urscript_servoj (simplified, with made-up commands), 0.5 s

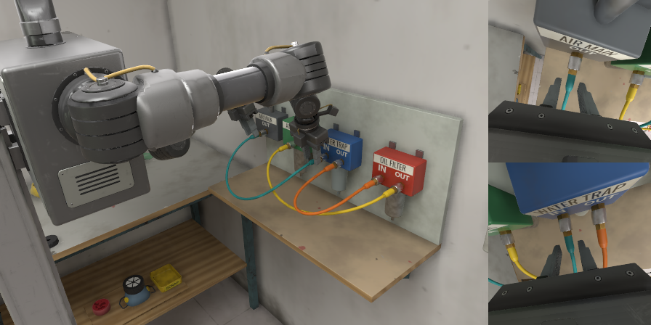R joints 91 2 -111 61 -56 1 -29, 678 -29 188, 28 15 -95, 4 -99 -15, 32. L joints 41 -8 25 82 -41 -105 -156, 666 266 186, 32 -10 -94, 5 -99 13, 32. Torso joints 945. Camera -71 -828 720, 48 76 -44, 82 -57 -7
right: servoj([1.5858, 0.0295, -1.9412, 1.0591, -0.9770, 0.0118, -0.5081])
right: rq_move(180)
left: servoj([0.7082, -0.1323, 0.4346, 1.4349, -0.7102, -1.8402, -2.7192])
left: rq_move(180)
set_torso([0.945])

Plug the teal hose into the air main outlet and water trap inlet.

right: servoj([1.7287, 0.0559, -1.8962, 1.3026, -1.1882, -0.0371, -0.3491])
right: rq_move(139)
left: servoj([0.6776, -0.2494, 0.5391, 1.7830, -0.7290, -1.9483, -2.7871])
left: rq_move(139)
